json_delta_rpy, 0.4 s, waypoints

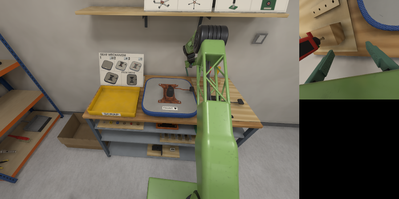R 1077 -99 912, 2 -36 -93, -5 93 -36, 94. Base. Camera 22 204 1534, 72 8 -69, 11 -99 0

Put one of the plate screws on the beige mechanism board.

{"arm": {"position": {"x": -61.7, "y": 66.2, "z": -3.9}, "rotation": {"roll": 9.5, "pitch": 0.8, "yaw": 0.1}, "grip": 0.25}, "base": {"forward": 0.1, "left": 0.0, "turn_left": 0.0}}
